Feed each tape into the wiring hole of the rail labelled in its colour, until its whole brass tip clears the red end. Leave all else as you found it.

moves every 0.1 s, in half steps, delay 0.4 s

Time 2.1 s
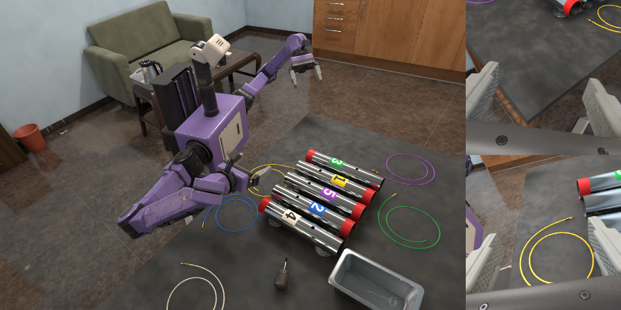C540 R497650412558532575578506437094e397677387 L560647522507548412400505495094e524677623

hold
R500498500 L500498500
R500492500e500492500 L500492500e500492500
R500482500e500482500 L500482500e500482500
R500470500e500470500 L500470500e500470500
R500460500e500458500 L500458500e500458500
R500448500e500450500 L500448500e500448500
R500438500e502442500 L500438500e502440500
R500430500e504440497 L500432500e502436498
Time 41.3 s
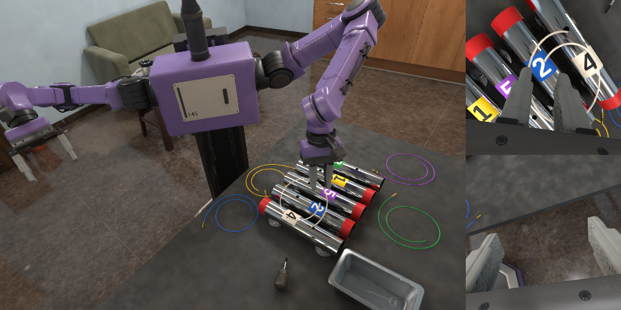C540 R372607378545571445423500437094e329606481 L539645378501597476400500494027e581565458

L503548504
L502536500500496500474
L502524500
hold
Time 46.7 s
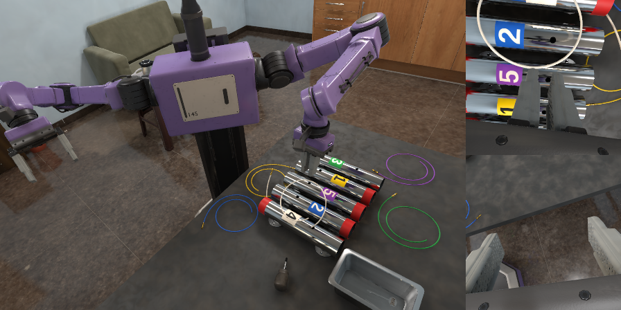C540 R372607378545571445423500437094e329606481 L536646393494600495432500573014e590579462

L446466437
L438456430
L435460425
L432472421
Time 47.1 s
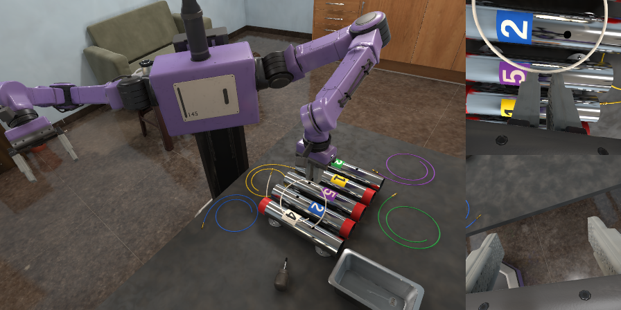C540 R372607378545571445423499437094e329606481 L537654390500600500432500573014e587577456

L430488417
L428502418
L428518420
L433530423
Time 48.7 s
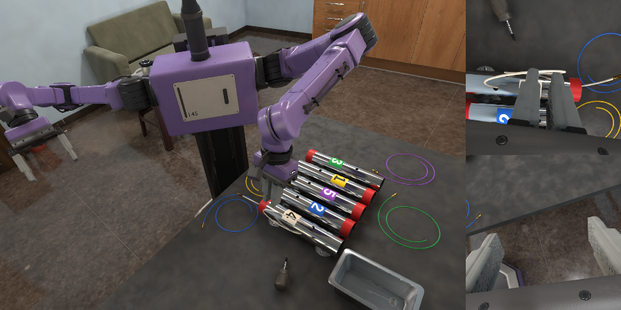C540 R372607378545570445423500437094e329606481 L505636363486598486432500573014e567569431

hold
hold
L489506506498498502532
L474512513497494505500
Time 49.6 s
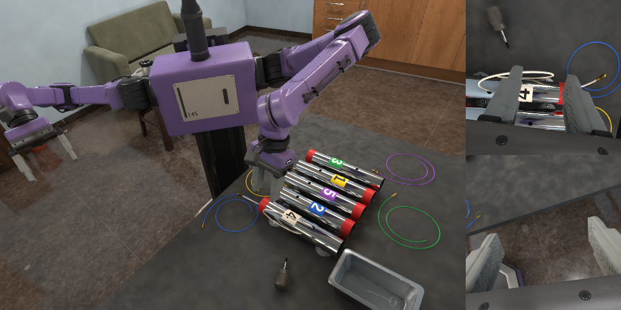C540 R372608378545571445423500437094e329606481 L501633365481596481431500572046e570569435

L365556574475466519500
L371574571475468519500
L380590565477472517500
L393598558478476514500
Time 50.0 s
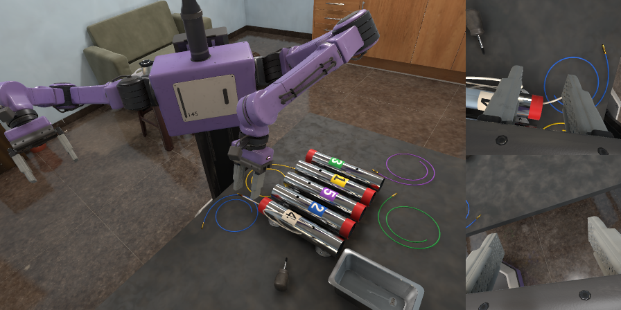C540 R372607378545571445423500437094e329606481 L487637372477593470422501563046e568567433

L408592552480480514500
L428574540484484511500
L449554530487488508500
L470532516
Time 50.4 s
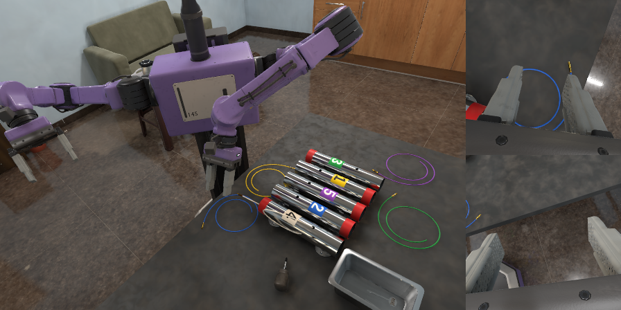C540 R372607378545571445423500437094e329606481 L467647382477586454412502548046e553562426

L487516508496496503500
L496506503
L500502500
hold
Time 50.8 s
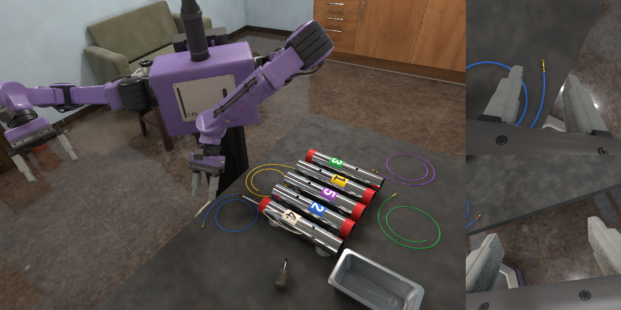C540 R372608378545571445423500437094e329606481 L455660389477580445408500539046e535565417

hold
L497510496500498500476
L497522492
L496544489500496500500
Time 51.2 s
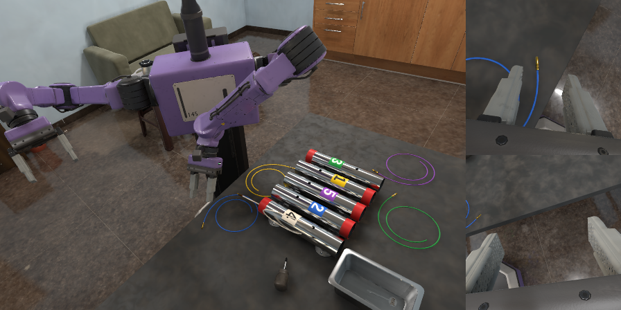C540 R372607378545571445423500437094e329606481 L453662390477579443407500537046e532567415

L495562487500494500500
L496574491
L497576494e463546474
L500568498e468542480
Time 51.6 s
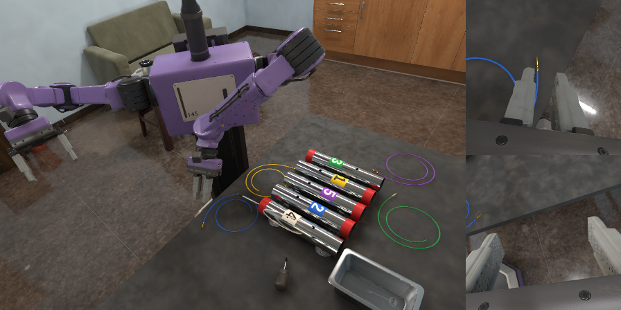C540 R372607378545570445423500437094e329606481 L453663390477579443407500537022e531567415

L500554500
L500540500
L500526500
hold
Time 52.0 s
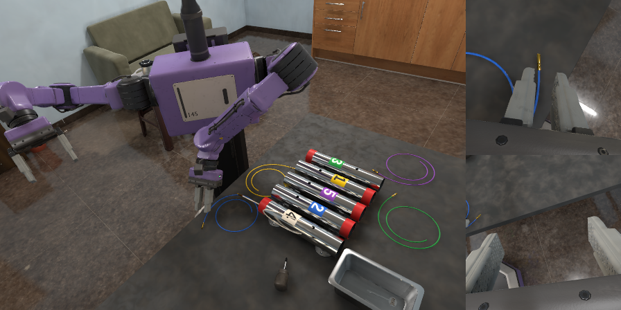C540 R372607378545571445423500437094e329606481 L452674388479579442406500534022e526574411

hold
L500506500500500500478
hold
hold
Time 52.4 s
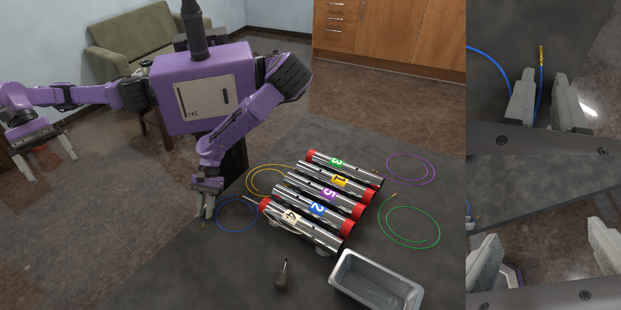C540 R372607378545571445423500437094e329606481 L452680388479579442406500534022e523579409

hold
hold
hold
L502494500
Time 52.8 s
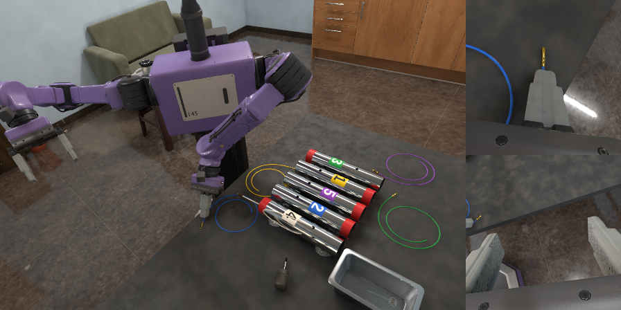C540 R372607378545570445423499437094e329606481 L452680388479578442406500534000e523579409

L502480500
L502454500502500500500
L500424500502500500500
L500400500506500497500
L500382500509500496500
L498372498515500493500
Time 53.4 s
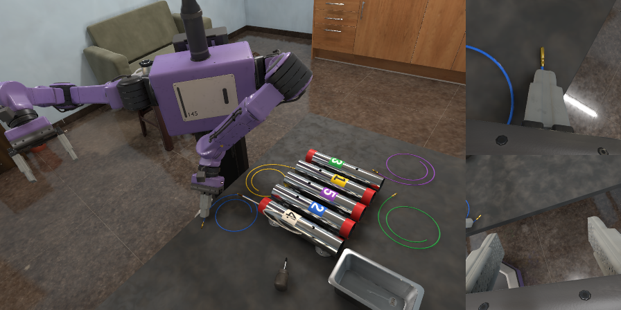C540 R372608378545571445423500437094e329606481 L452680388479579442406500534000e523578409

L498364498519500492500
L498360498523500492500
L498358500525500491500
L498358500527502491500
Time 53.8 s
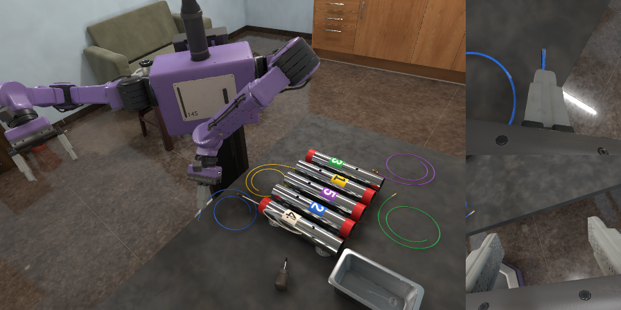C540 R372607378545570445423500437094e329606481 L452667388480580444406500534000e528570413

L498358500529502491500
L498364500527502491500
L498372500525500493500
L498396500519500494500
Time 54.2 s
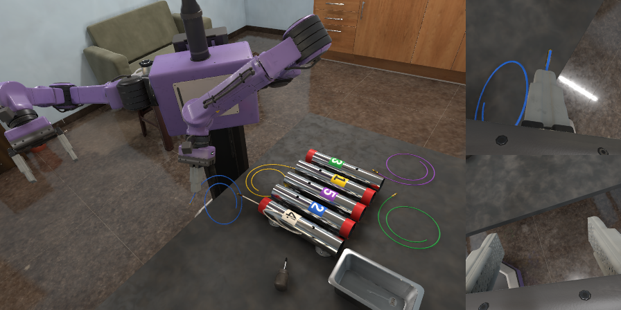C540 R372607378545570445423500437094e329606481 L452646388483586452406501534000e536561420

L498422500515500495500
L500454500
hold
hold
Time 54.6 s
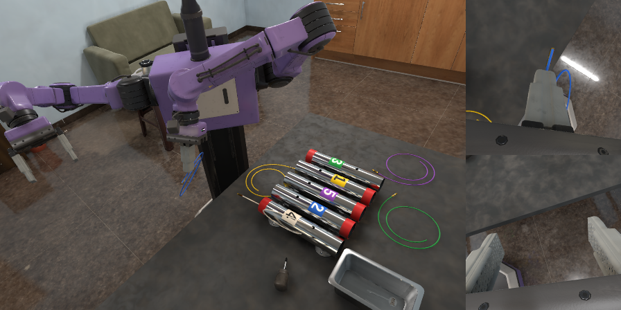C540 R372607378545570445423500437094e329606481 L452625387488593464406501534000e539557425

hold
hold
hold
hold
